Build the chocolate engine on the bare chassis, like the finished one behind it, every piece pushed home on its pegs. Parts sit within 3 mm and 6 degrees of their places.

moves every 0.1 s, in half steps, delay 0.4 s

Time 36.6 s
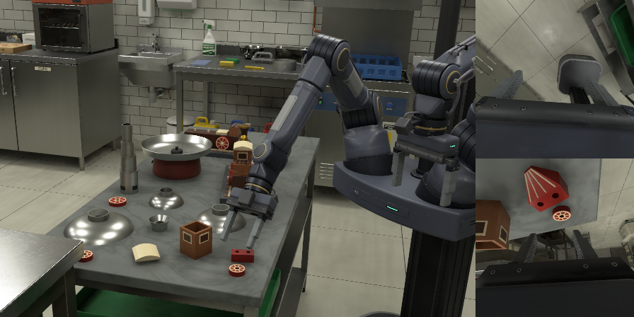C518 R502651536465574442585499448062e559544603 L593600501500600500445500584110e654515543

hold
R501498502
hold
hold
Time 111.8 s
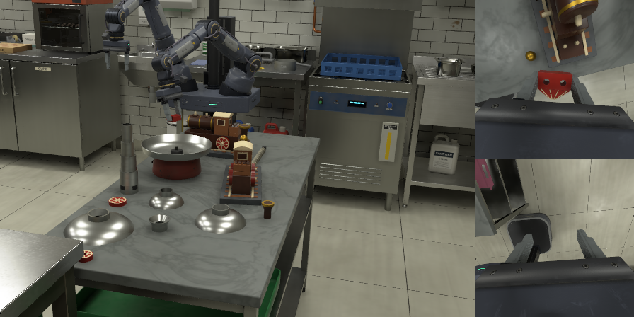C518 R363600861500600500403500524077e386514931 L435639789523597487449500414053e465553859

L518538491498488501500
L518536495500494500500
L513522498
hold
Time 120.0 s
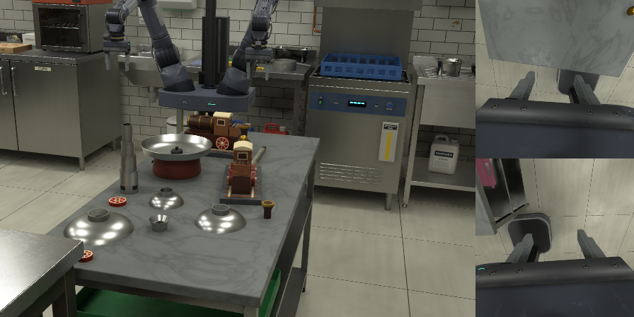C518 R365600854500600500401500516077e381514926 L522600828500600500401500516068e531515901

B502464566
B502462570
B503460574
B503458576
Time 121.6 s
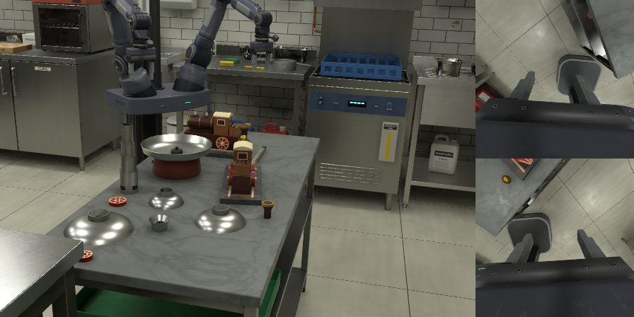C518 R404600796500600500424500436077e360514855 L526600898500600500424500435068e477515953

B502462570
B502465564
B502467561
B502469557
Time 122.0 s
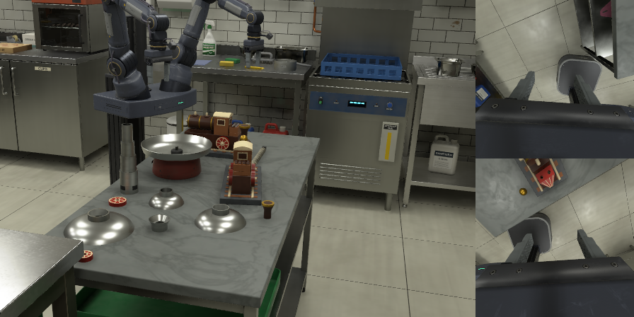C518 R422600788500600500441500419077e366514834 L516600916500600500441500419068e456515958

B501472551
B500476544
B500479539
B501483532
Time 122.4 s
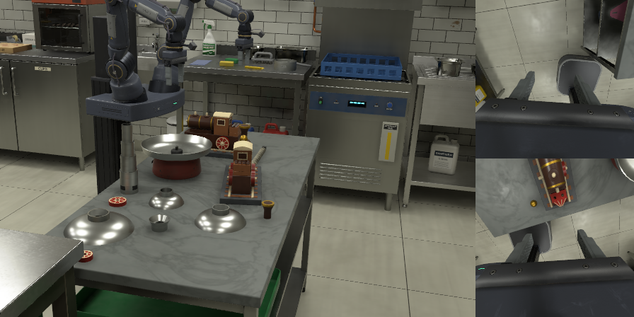C518 R439600784500600500458500409077e374514819 L505600929500600500459500409068e438515957

B501486526
B500490519
B500493512
B500497505
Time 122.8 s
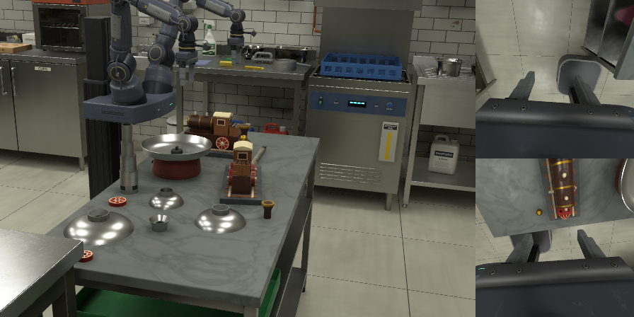C518 R450600784500600500472500404077e381514809 L496600936500600500472500404068e425515955

B500496501
B500490500
B500482501
B500473501
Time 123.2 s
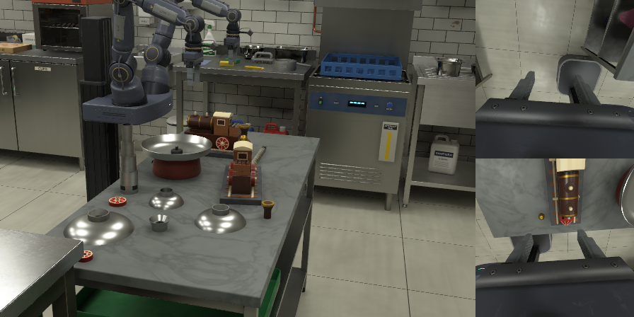C518 R456600784500600500478500403077e385514805 L492600939500600500478500402068e420515954

B500465500
B500458500
B500452501
B500445501
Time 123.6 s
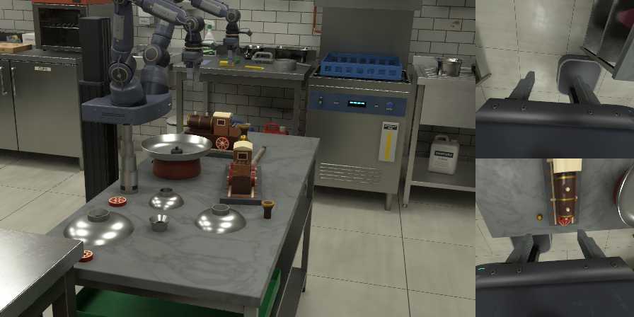C518 R455600781500600500478500402077e385514801 L491600936500600499478499402068e419515950

B500441501
B501437501
B501434501
B500432501
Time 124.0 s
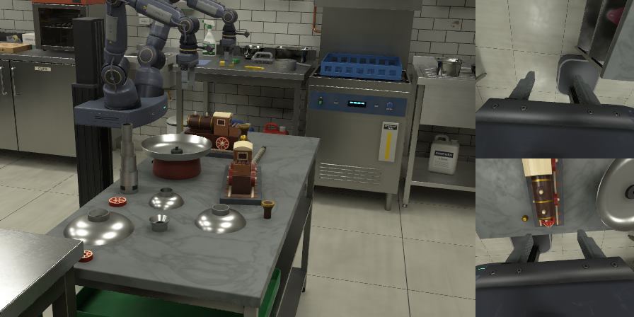C518 R452600764500600500478500402077e381514784 L487600919500600499478499402068e415515933

B500429501
B500429501
B500430502
B500431502
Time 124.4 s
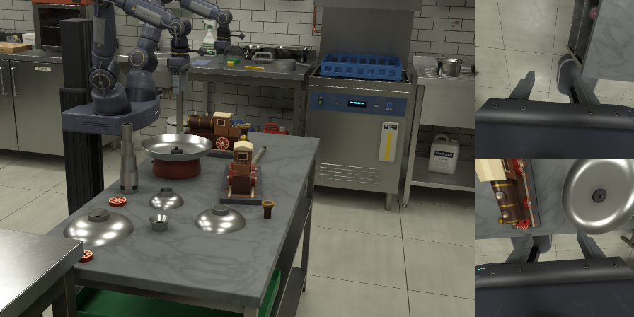C518 R446600737500600500478500402077e375514758 L481600892500600500479500402068e409515906

B501435501
B501438501
B500442501
B500449501
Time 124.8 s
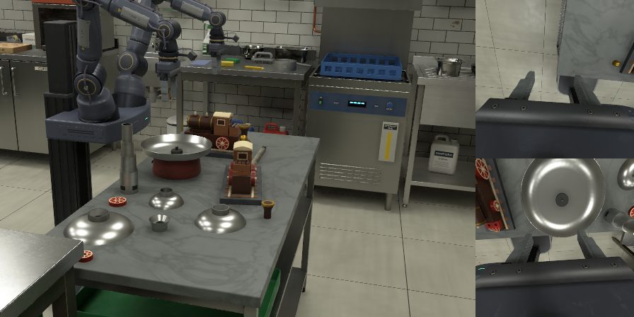C518 R440600707500600500479500402077e369514728 L474600863500600500479500402068e402515877

B500455500
B500462500
B500470501
B500477501
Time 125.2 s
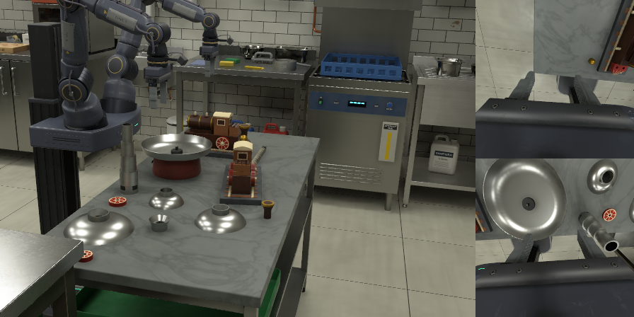C518 R435600681500600500479500402077e364514701 L468600836500600500479500402068e396515850

B500486500
B500493500
hold
hold
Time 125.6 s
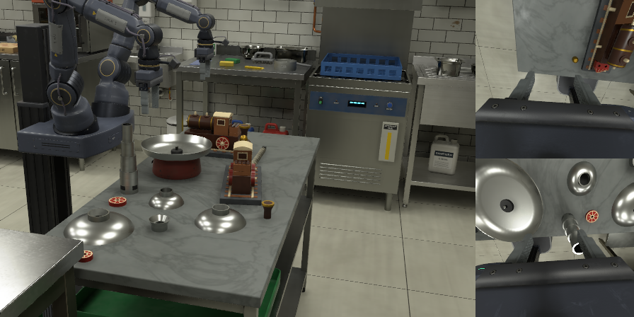C518 R431600664500600500479500402077e360514684 L465600820500600500480500402068e392515834

hold
hold
R496480496500502500478
R493462490501508502500
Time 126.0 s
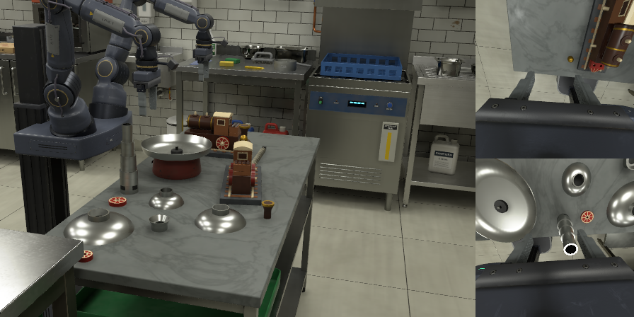C518 R430600661500600500479500402077e359514681 L464600816500600500480500402068e391515830

R484462468503526505500
R475478446504544512500
R468502429507556514500
R464524420508564516500
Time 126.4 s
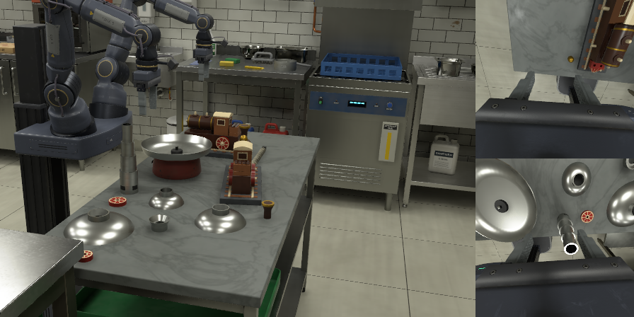C518 R430598661499600500479500402077e359514681 L464600816500600500480500402068e391515830

R459538415510568515500
R462542416513568512500
R465544417513568509500
R466544419513566509500
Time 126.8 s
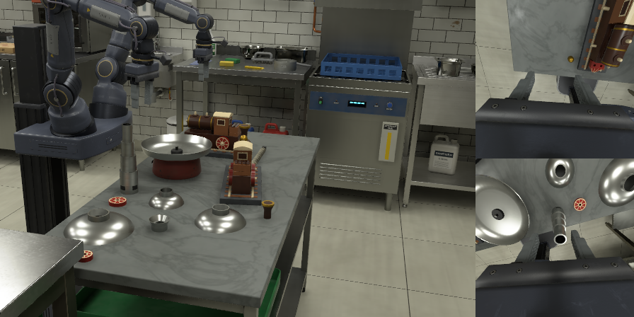C518 R426594650493600504452500412055e361515680 L464600817500600500480500402068e391515830

R466542421515566508500
R467542418516568505500
R469542417516566501500
R470544419517568498500
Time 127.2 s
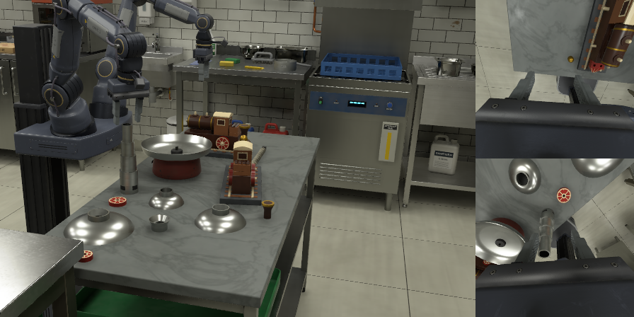C518 R418603632489598519415500448055e372520673 L464600816500600500480500402068e391515830

R471544416517568498500
R472542413516568496500
R473542415516568492500
R475542416515568490500
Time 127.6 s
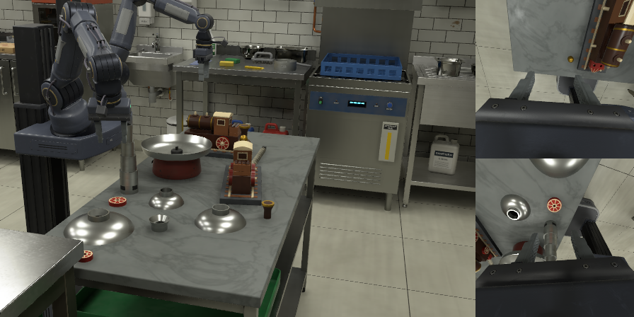C518 R412612614499594534400500496055e380532660 L464600816500600500480500402068e391515830

R476540413512566489500
R475540412512566487500
R474540408511568486500
R475542407508568485500
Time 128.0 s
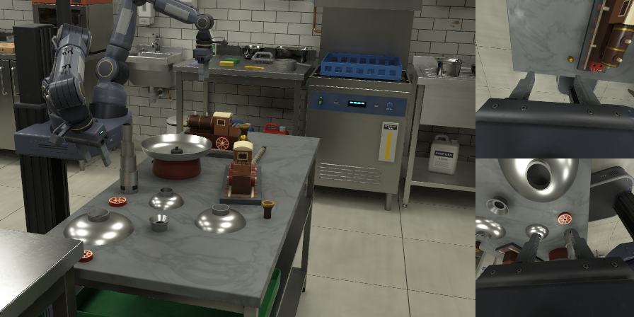C518 R406622595521588542411500546055e378548644 L464600816500600500480500402068e391515830

R476546404504568482500
R474552405504568482500
R478564417501560484500
R480576429498550487500
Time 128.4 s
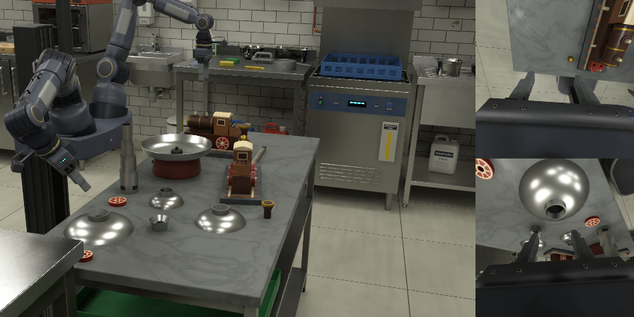C518 R400631575548581533444499583055e368564632 L464600816500600500480500402068e391515830

R490568458498530492500
R498550483498514496500
R503524496
R500506500
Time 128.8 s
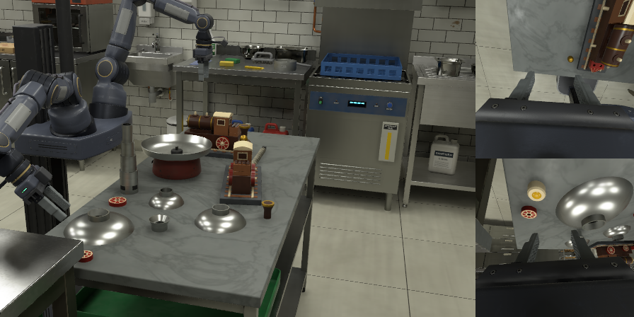C518 R394644555567573508489499599055e358578626 L464600816500600500480500402068e391515830

hold
hold
R503510505
R504524507500498500500
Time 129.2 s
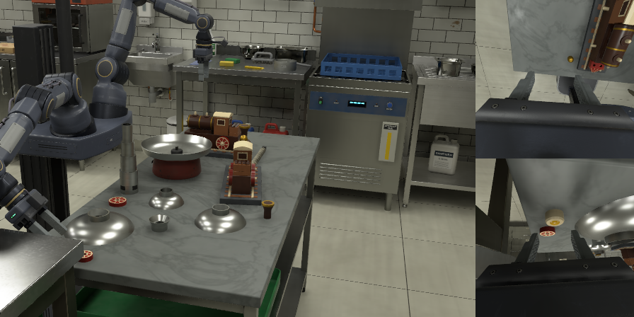C518 R393655549571571497504500600055e355587625 L464600816500600500480500402068e391515830

R503532505
R499530503500500500460
R499518503500500500460
R499506503500500500460
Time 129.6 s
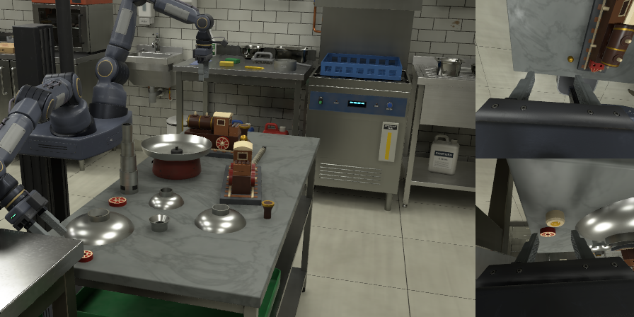C518 R393656549571571497504500600055e355587625 L464600816500600500480500402068e391515830

R499498503500500500460
R499498503500500500461
hold
hold
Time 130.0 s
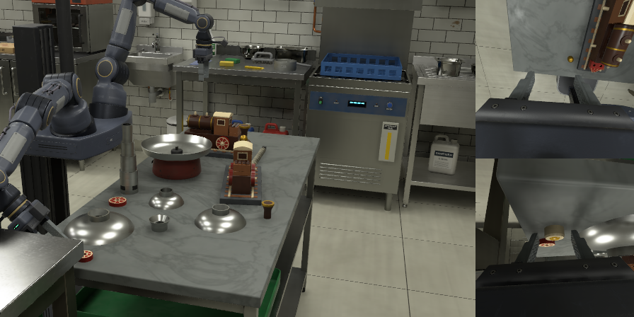C518 R394662550570571498503500600053e355593624 L464600816500600500480500402068e391515830

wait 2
R499476503
R499452503
R498422501
R499402503e513434507
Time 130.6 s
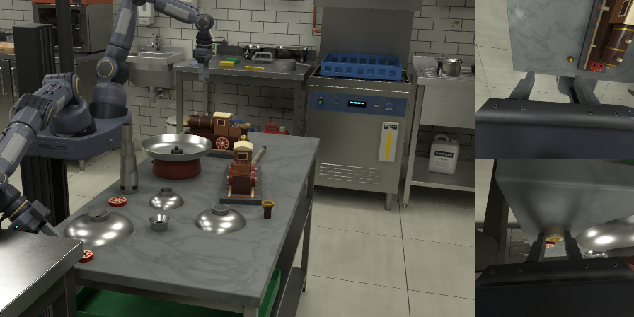C518 R394663550570571498503500600031e355593624 L464600816500600500480500402068e391515830

R499384503
R502378508498498501500
R511382526497494504500
R524396548495490507500
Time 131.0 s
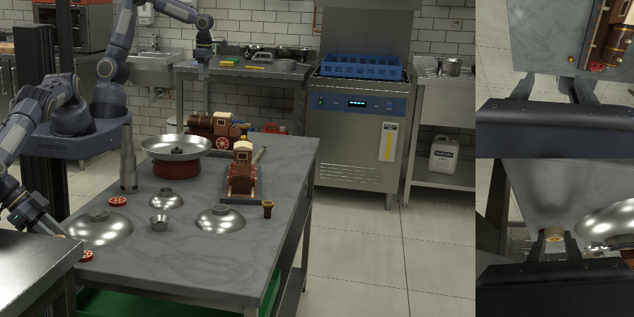C518 R394654550570571498503500600031e355585625 L464600816500600500480500402068e391515830

R538422575492484511500
R549446596489480514500
R555472604487478518500
R557488608486476516500
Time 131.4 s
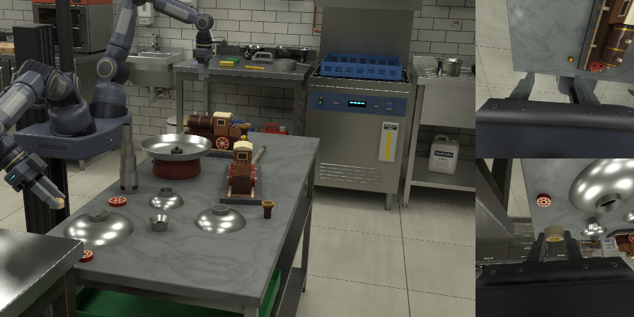C518 R395629552570572498502501600031e358567629 L464600816500600500480500402068e391515830

R557496608485474514500
R558496610482474514500
R557494608482474514500
R558494610481474512500
